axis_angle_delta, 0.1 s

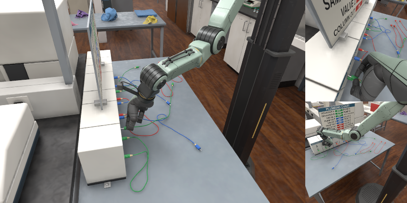R 670 339 108, 34 38 -86, -2 -91 -41, 0, tips 22 42 128, 25 66 131, 8 53 76, -13 51 67. Base. Camera 685 953 680, -15 -80 -58, -98 18 0

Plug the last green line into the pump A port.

position: 0.4 0.0 0.1; rotation: 0.06 -0.91 -0.41 0.1; thumb: 0.1 0.9 -0.4; index: 0.2 -1.0 -0.6; middle: 0.0 0.0 0.0; ring: 0.0 0.0 0.0
